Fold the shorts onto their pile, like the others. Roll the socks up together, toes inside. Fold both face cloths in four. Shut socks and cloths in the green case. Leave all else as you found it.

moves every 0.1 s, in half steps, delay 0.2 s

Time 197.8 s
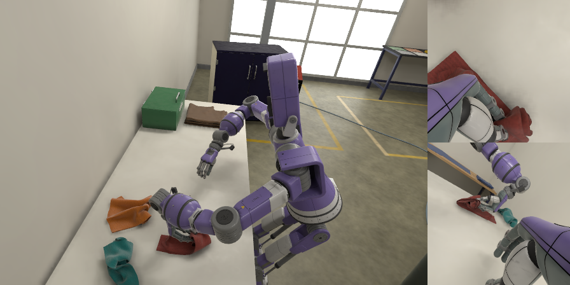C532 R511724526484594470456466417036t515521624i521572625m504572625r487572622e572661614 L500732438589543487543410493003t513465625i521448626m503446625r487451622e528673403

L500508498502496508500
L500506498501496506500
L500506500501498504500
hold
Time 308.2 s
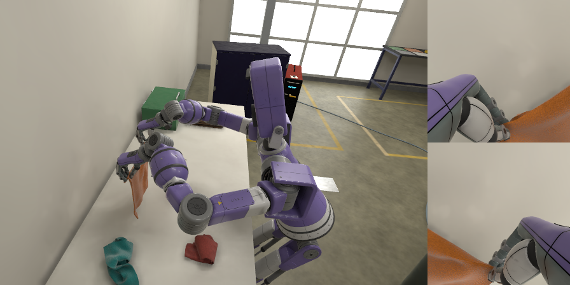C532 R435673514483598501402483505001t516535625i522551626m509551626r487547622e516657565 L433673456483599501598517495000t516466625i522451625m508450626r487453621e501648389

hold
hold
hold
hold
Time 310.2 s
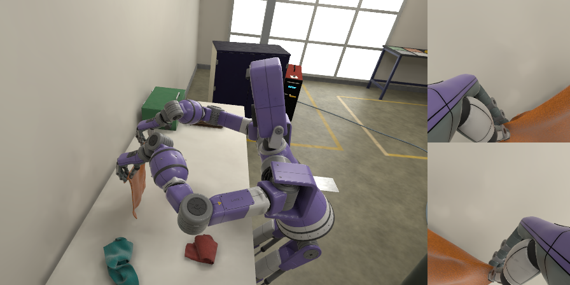C532 R435673513483598501402483505001t516535625i522551626m509551626r487547622e515657565 L433673456483599501598517495000t516466625i522451625m508450626r487453621e501648389

hold
hold
hold
hold
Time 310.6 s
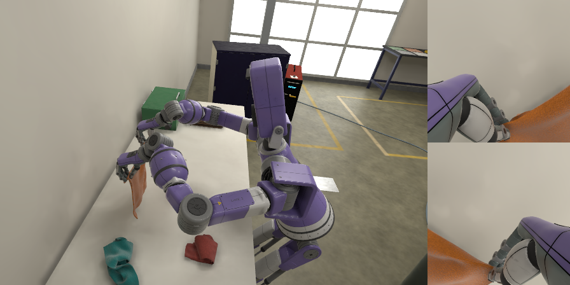C532 R435673513483598501402483505001t516535625i522551626m509551626r487547622e515657565 L433673456483599501598517495000t516466625i522451625m508450626r487453621e501648389

hold
hold
hold
hold
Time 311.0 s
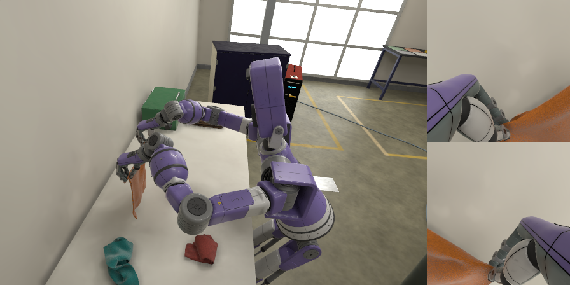C532 R435673513483598501402483505001t516535625i522551626m509551626r487547622e515657565 L433673456483599501598517495000t516466625i522451625m508450626r487453621e501648389

hold
hold
hold
hold
hold
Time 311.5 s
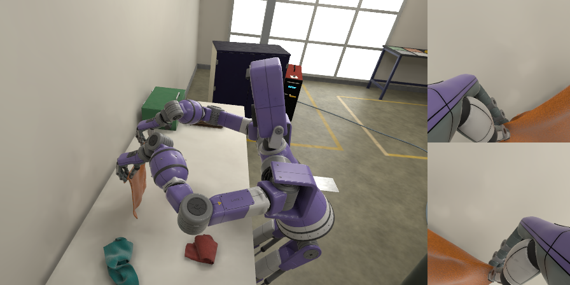C532 R435673513483598501402483505001t516535625i522551626m509551626r487547622e515657565 L433673456483599501598517495000t516466625i522451625m508450626r487453621e501648389

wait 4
R500502500
R500508500 L500508500
R500518502500500498500 L500518502
R503530503 L502530502500500498500e500506500
R505536503499500496500 L507534503499500496500
R511540504501500496500 L511538502499500496500
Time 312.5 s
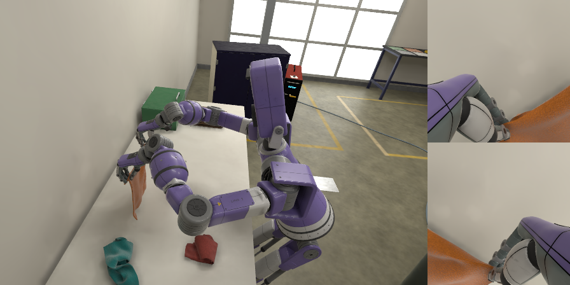C532 R436676514483599501402483505001t516535625i522551626m509551626r487547622e516658565 L433676456483599501598517495000t516466625i522451625m508450626r487453621e501649389

R517534503501500494500 L517536503499500496500
R525528503 L525526503501500494500
R531518504499500496500 L533518503501500494500
R537516502499500494500 L537516502
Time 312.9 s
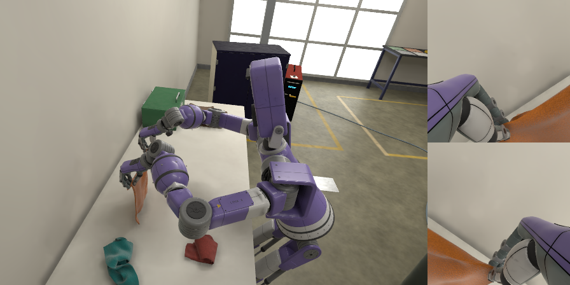C532 R438683514487599501401487505001t516535625i522551626m509551626r487547622e517661566 L436683456486599500599514495000t516466625i522451625m508450626r487453621e501651388

R537514502e516498519 L537514502499500496500
R537516500499500496500 L535516501
R535518501501500496500 L535518501499500496500
R533520499 L535522499499500496500e506502489
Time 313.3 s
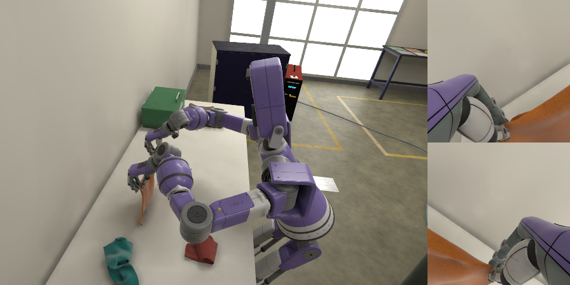C532 R446687515489599500401489505001t516535625i522551626m509551626r487547622e521662570 L443686457489599501599511495000t516466625i522451625m508450626r487453621e503653386

R532522497499500496500 L532524497499500496500
R532524497499500496500 L532522497499500496500
R532524497499500496500 L532524497499500496500
R532526497 L530524498499500496500
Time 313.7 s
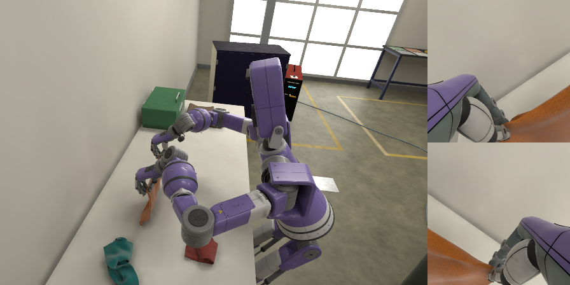C532 R453691514492600500400492505001t516535625i522551626m509551626r487547622e524664573 L450691457491600500600509495000t516466625i522451625m508450626r487453621e504654384

R532526497501500496500 L530526498501500496500
R531528500 L530528498
R529528500499500496500 L530528498499500496500
R528528498 L529528500
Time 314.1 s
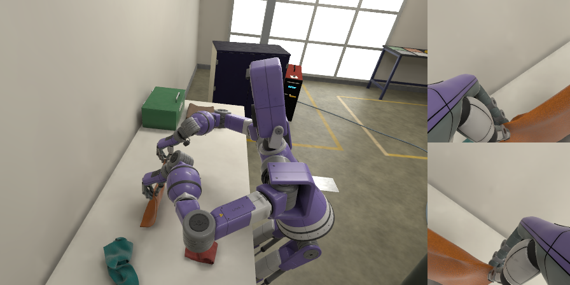C532 R460696514494600501400494505001t516535625i522551626m509551626r487547622e527666575 L457696456494600501600506495000t516466625i522451625m508450626r487453621e505657382

R528530498499500496500 L529530500
R528530498 L528530498500500498500
R528530498 L528530498501500496500
R528526498502498498500 L528526498e507508492
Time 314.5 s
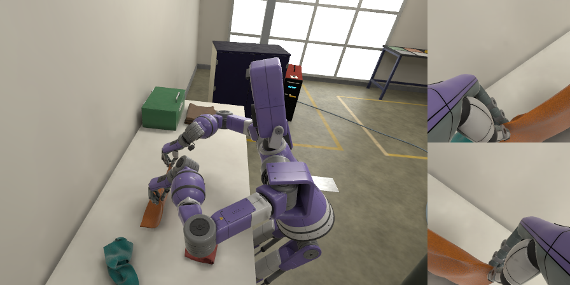C532 R466702514496600500400496505000t516535625i522551626m509551626r487547622e530668577 L463702456495600500600505495000t516466625i522451625m508450626r487453621e506660381

R531528500501500496500 L530528498499500496500
R531526500499500496500 L531526500
R530528498 L529528500
R528528498500500498500 L528526498500500498500
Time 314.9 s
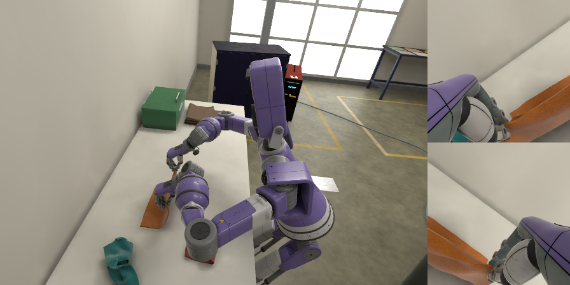C532 R472708514498600500400498505000t516535625i522551626m509551626r487547622e533670578 L469708456498600500600502495000t516466625i522451625m508450626r487453621e508663379

R526530499501500496500e512506508 L526530497499500496500
R516534499e507504505 L516534499
R506536499 L506538501502500498500
R496540501 L496540501
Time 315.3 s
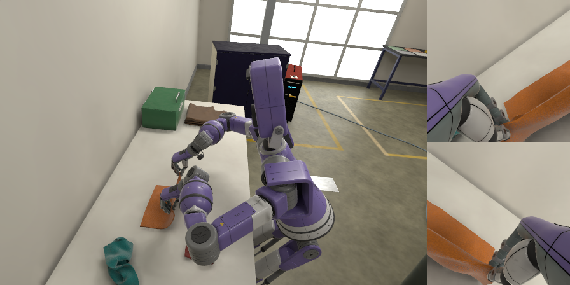C532 R478714513500600500400500505000t516535625i522551626m509551626r487547622e536672580 L475714455499600500600501495000t516466625i522451625m508450626r487453621e509666379

R488538501 L487538499
R480534500 L480534500
R476530501 L476530501e497506507
R474526501 L474524501
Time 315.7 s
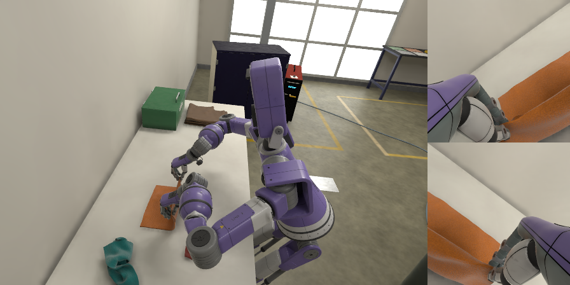C532 R477722513500600500400500505000t516535625i522551626m509551626r487547622e537675579 L474722455500600500600500495000t516466625i522451625m508450626r487453621e510671379

R476518501 L474516503500500500500
R480512502 L480512502
R484508501 L486508501
L492504500
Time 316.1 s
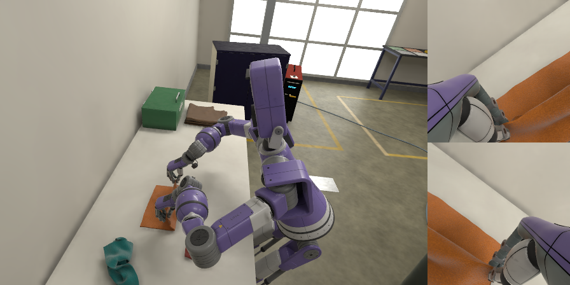C532 R471727513500600500400500505000t516535625i522551626m509551626r487547622e536678578 L468727456500600500600500495000t516466625i522451625m508450626r487453621e510672380

hold
hold
hold
hold
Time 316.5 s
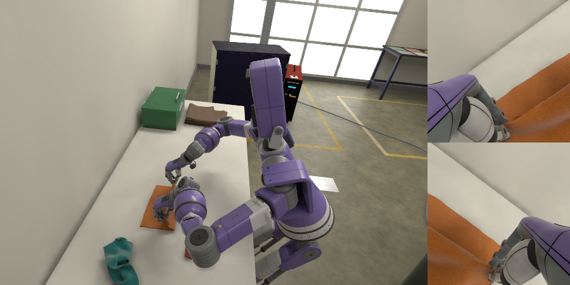C532 R470728513500600500400500505000t516535625i522551626m509551626r487547622e535678577 L467727456500600500600500495000t516466625i522451625m508450626r487453621e509672381

R496500501499500504500 L496500499499500504500
R492502502500500508500 L490502500500500510500
R488504502501500512500 L484504501501500514500
R482508502501500516500 L478508503501500516500
R480510502501500516500 L476510501501500516500
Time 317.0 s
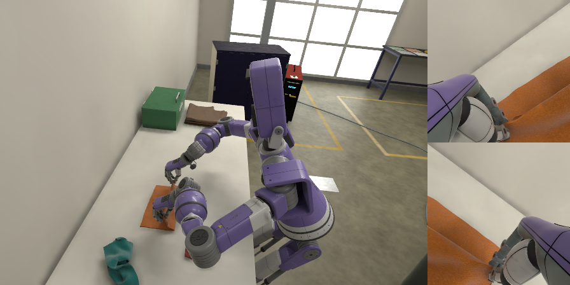C532 R469728514496600500400496505000t516535625i522551626m509551626r487547622e536678577 L466728456496600500600504495000t516466625i522451625m508450626r487453621e509673381

R480510502501500514500 L476512501501500514500
R478510503500500510500 L476512501500500510500
R478512501500500508500 L474512503499500506500
R478514501 L474512503e494500509
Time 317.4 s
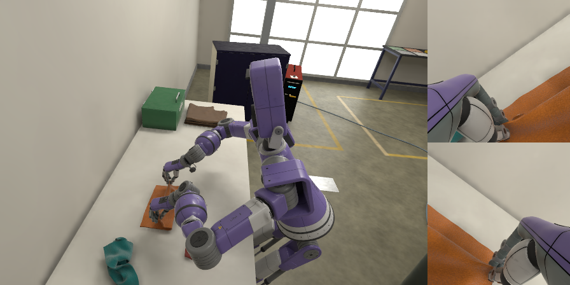C532 R464730514486599501401486505000t516535625i522551626m509551626r487547622e537681577 L460730456485599501599515495000t516466625i522451625m508450626r487453621e510675381

R478514501500500500500 L474514503e494498509
R478516503500500498500 L476516501502500498500e496500509
R482518502499500494500 L482520500501500496500e496502509
R490522500499500488500 L488522501500500490500
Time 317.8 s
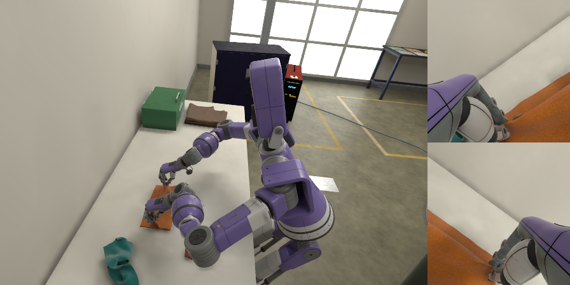C532 R459733514484599501401484505000t516535625i522551626m509551626r487547622e536682575 L455733457484599500599516495000t516466625i522451625m508450626r487453621e509676383

R496522499501500485500 L494520501499500486500
R500520500501500484500e484492491 L498516500499500484500
R500516500499500486500 L500514500499500484500
R500508500498500488500 L500510500499500488500
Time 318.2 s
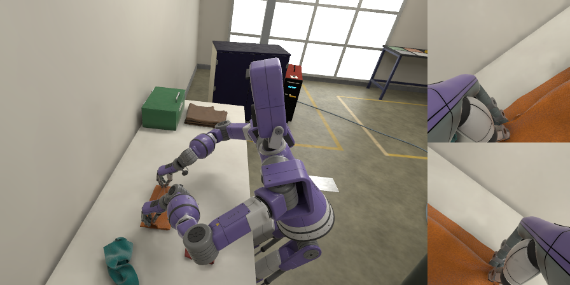C532 R458737514492600501400492505000t516535625i522551626m509551626r487547622e533683573 L453737457492600500600508495000t516466625i522451625m508450626r487453621e508676385

R502506500498500492500 L500506502500500492500
L502504500
hold
hold
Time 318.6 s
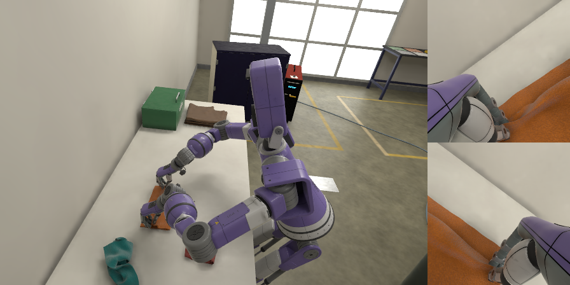C532 R458739514499600500400499505000t516535625i522551626m509551626r487547622e531682572 L453739457500600500600500495000t516466625i522451625m508450626r487453621e507676387

L500500500
hold
R500504500502500498500 L500504500
R500506500 L500506500500500498500
R500506500500500498500
R500504502
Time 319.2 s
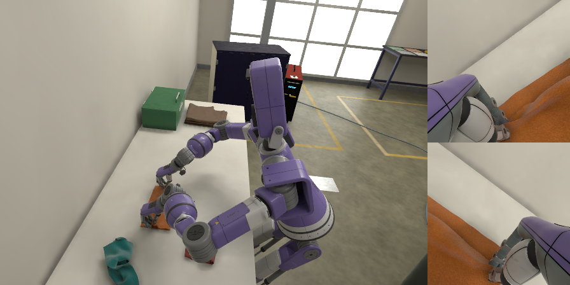C532 R458739514500600500400500505000t516535625i522551626m509551626r487547622e531682572 L453739457500600500600500495000t516466625i522451625m508450626r487453621e507676387

hold
hold
Rt504538481 Lt503462482i496522488
Rt502526489i498489495m496496496r499507501 L498502500t502474490i498511495m496503497r499493502
R498504500t500501497i499511501m496514500r499521502 Lt499500498i500488501m496486499r499482502
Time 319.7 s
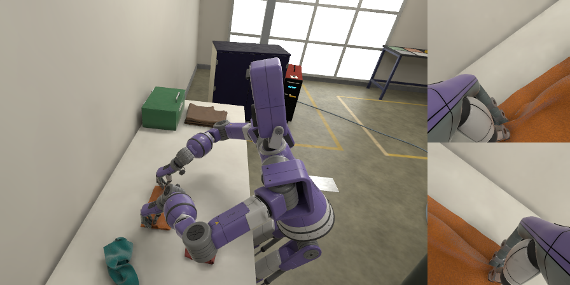C532 R458739514501600500400501505000t516535625i522551626m509551626r487547622e531682572 L453739457501600500600499495000t516466625i522451625m508450626r487453621e507676387

R496504501t499483500i500524500m498521500r500530501 L496500499t499518500i500477501m499476500r500473501
R494502501t500478500i499523500m499523500r500520500 L494500499t499521500i499474499m499475500r500481499
R494500499t500476501i499523498m499518499r501508498 L492500500t499521500i499477498m499481500r501491498
R494500499t500484499i499509499m499508499r501504498 L494500501t500514499i499491499m498489499r501494499
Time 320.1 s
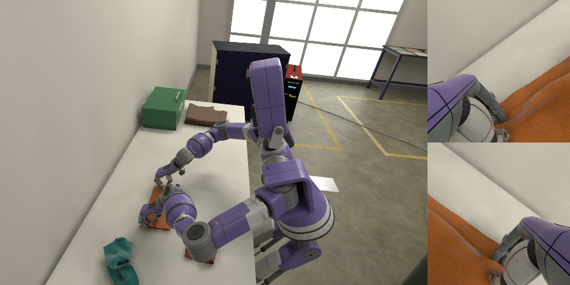C532 R458739515501600500400501505023t515528624i522566626m505567626r487572624e531682571 L453739457501600500600499495025t515473624i522435626m505432625r487431623e507676387

R496500501t500490499i500502500m500501500r501503499 L496500501i500499500m499497500
R496500501 L494500501m500502500
R494500501t499499500i500498500m500499500 L494502501t500501499m501504500
R494502499t499501500 L494502501t500497500
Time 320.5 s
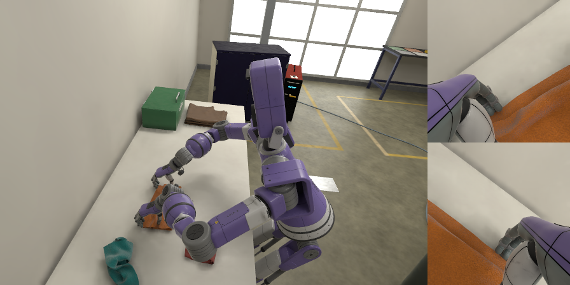C532 R457739515501600500400501505055t515509623i521579625m504579625r488578622e530682571 L452739457501600500600499495056t515491624i521421625m503419625r488422622e507676388

R494504499t500503501 L496504501t500494501m500501500
R494506499t500505501 L494504501t500493501
R494506501t500506501 L494504501t500494501
Rt501510500i500495500m500498500r500496500 L494504501t501491500i500505500m500502500r500504500
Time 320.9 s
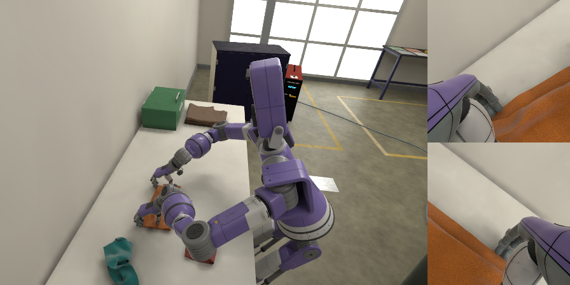C532 R455740514501600500400501505054t515509624i521578625m504578625r488578622e530682570 L451740457501600500600499495051t515488624i521422625m504422625r488422622e506676388

R494504501t501520498i500489499m500494499r500494500 L494504499t501483498i500511499m500506500r500506500
Rt502528494i500485497m500491498r500494500 L494504499t502480496i500513498m500507499r500506500
R494504499t501518496i500489498m500492499r500493500 L494504499t501488498i500508499m500506499r500506500
Rt501506499m500494500r500492500 Lt500497500m500505500r500507500
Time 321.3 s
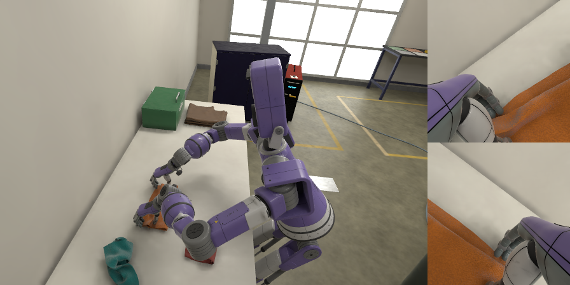C532 R454740515501600500400501505034t515523623i521570625m504574625r488574622e529682570 L449740457501600500600499495033t515476623i521430625m504426625r488427622e506676389

R498502500t500496502i500499501r500493500 Lt499503502r500506500
Rt500495502i500501501m500498501r500494500 Lt499504502i500500501r500505500
Rt499495502i500501501r500496500 L500504498m500502500r500504500
R500504500t499496502m500499501r500497500 Lr500503500
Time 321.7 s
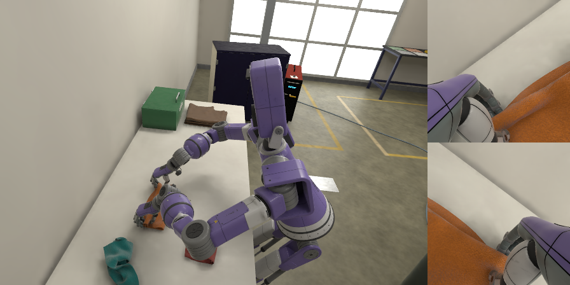C532 R454740515501600500400501505017t516532622i521563624m504566624r488564622e529682569 L449740457501600500600499495021t516469623i521435624m504432625r488435622e506676389

Rt499496501m500499500r500498500 Li500501500m500502500r500503500
Rm500499500r500498500
Ri500500501m500499500r500498500 Lt499504500r500502500
Rt500497501
Rt500497501 Lt499503501
Lt500503501
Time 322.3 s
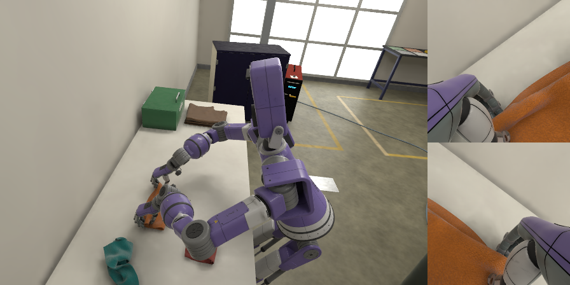C532 R454740515501600500400501505020t515530623i521564625m504565625r488560622e529682569 L449740457501600500600499495021t516471623i521435625m504434625r488440622e506676389

Rm500499500r500499500
L500504500
R500504500t500494501i500503500m500503501r500504500 Lt500506501i500496501m500497501r500496500
R498502500t500488501i500511500m500511501r500510500 L498504500500500498500t500511501i500489501m500490501r499486501
R494502501t499484501i500516500m500516500r500521500 L496504499t500515501i500485501m500486501r500481500
R494504501t500486501i500514500m500513500 L494504499t500514501i500487500m500488500r500487500
R494504501t500489500i500507500r500511499 L494504499t500512500i500491499m500492499r500491499
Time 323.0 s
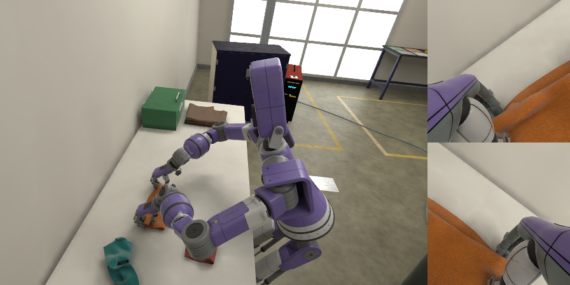C532 R453740515501600500400501505027t515526624i521568625m504568626r488563622e529682569 L448740457501600500600499495029t515474624i521431626m504430625r487434622e506676389

R494504501t500491500m500503500r500504499 L494504499t500509500i500494499m500495499
R492504500t500492500i500501500r500502500 L494504499t500507500
R492502500t500494500 L494504501t500506500i501500500m500500501
R494502499t500495500 L494504501i500502501m500502501
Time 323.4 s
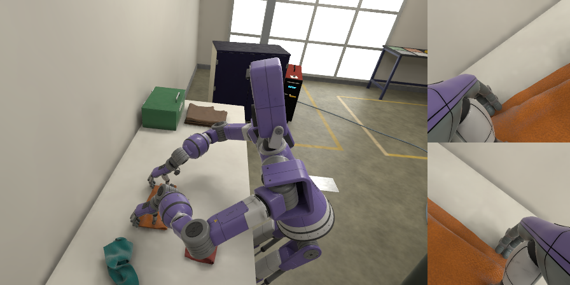C532 R452740515501600500400501505052t515513624i521581626m504580625r488581621e528682569 L447740457502600500600498495055t515487624i521417625m504418625r487419622e506676390

R494504501500498500500t500497500 L494504501t500495500i500503500m500501500r500504500
R494504501t500499500 L494504501t501485499i500506500m500501499
R496502501500500500500 Lt501477497i500509499m500503499
Rt500502500 L496504499t501480497i500509499m500504499r500502500
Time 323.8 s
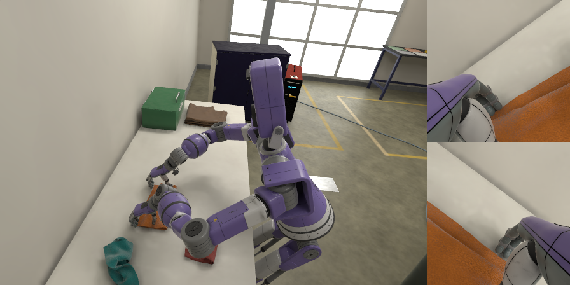C532 R450740515501600500400501505058t515508624i521581625m504581625r488582622e527682568 L446740457502600500600498495058t515492624i521418625m504419625r487419622e505676391

Rt500503501 Lt501491499m500505500r500505500
Rt500504501 L500502500t500499501r500506500
Rt499505501 Lt500503502m500503501r500506500
Rt499506500 L500502500i500500501r500504500
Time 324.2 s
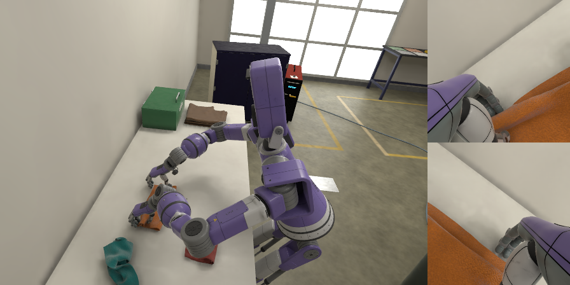C532 R450740515502600500400502505059t515507624i521581625m504581625r488582622e527682568 L445740457502600500600498495030t516470622i521428624m504423624r487424622e505676391

Rt500506500 Lt500504501i500500501m500502500r500504500
Li500501501m500502500
Rt500504500 Lr500502500
R498502500t500504499 L500502500
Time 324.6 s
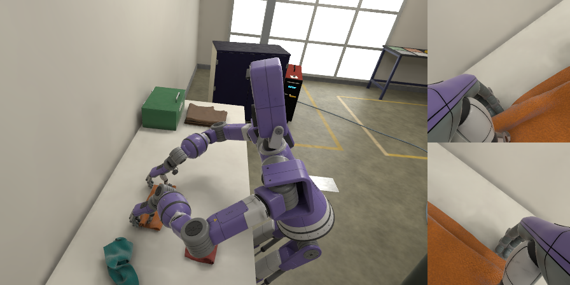C532 R450740515502600500400502505055t515511625i521581625m504581625r488582622e527682568 L445740457502600500600498495029t516471623i521428625m504426625r487430622e505676391

R500492500 L500492500r500501500
R500478500500500502500 L500478500500500502500t500503501r500501500
R500464500501498504500 L498464498500502502500
R502458502499494504500t500498500 L498456498501504504500m500501500r500501500
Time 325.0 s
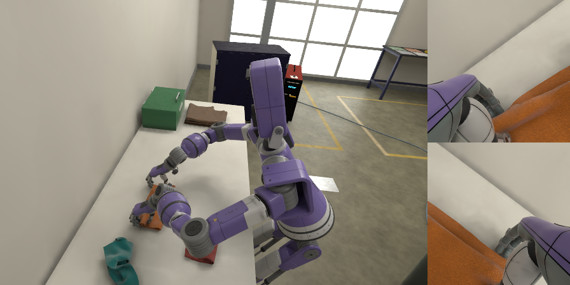C532 R450739515502600500400502505052t515515624i521581625m504581625r488582622e527682568 L445739457502600500600498495030t516473624i521429626m504427625r487432622e505676391

R503466503497484507500 L497462497501510504500
R501476506497474507500 L499472496501516504500t500507500i500495500m500497500r500491500
R500484508497470507500t500498501 L499480494500520502500t500512500i500490500m500491500r500488500e504478479
R498484509495468507500 L496480493500520502500r500488500
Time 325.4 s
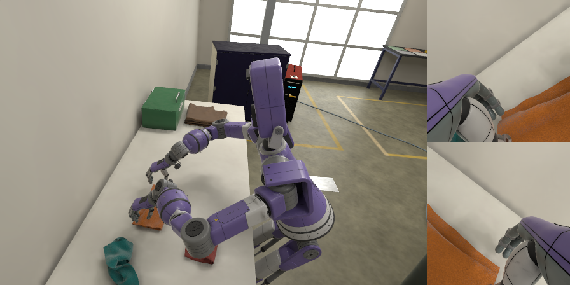C532 R450732515498600499400497497053t515514624i521581625m504581625r488582622e528679571 L444731457499600500600501490032t515475624i521429626m504428625r487433622e505673388

R499484513496468509500 L496478489500520502500r500493500
R499486516496468509500 L498480488502520502500r500496500
R498486519495468507500e517474523 L499480486502520502500
R498488521495468507500 L499482484503520503500
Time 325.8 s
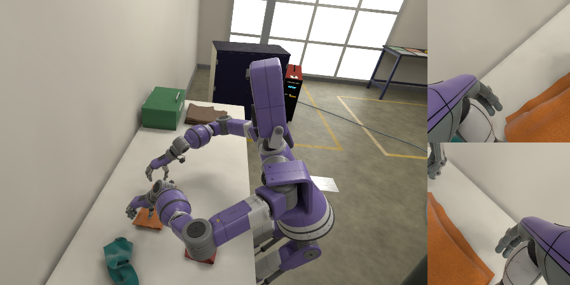C532 R450728517492600496404491474054t515512625i521581625m504581625r488582622e532676576 L444727455497600501597503476053t515487624i521419626m504419625r487419622e506669384

R497486523495468507500 L496482482501520504500
R497490525495470507500 L496484482500520502500
R494488528496468509500 L496484480500520502500
R494492530496468509500 L497486476502520502500
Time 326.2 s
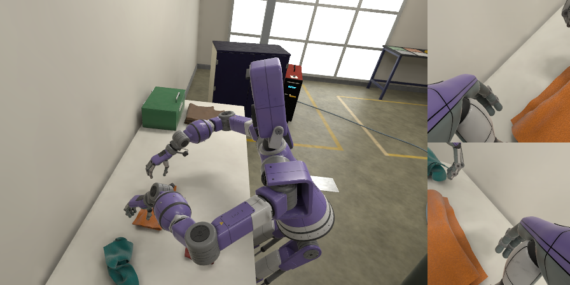C532 R449725521489599490413486453054t515512625i521581625m504581625r488582622e536671580 L443723452495600502592505462053t515487624i521419626m504419625r487418622e509666379

R494492530496468509500 L497486476502520502500
R494494532497468507500 L495486475501520504500
R494496530497472507500 L495488478500518502500
R493498524497476507500 L498492480500516502500
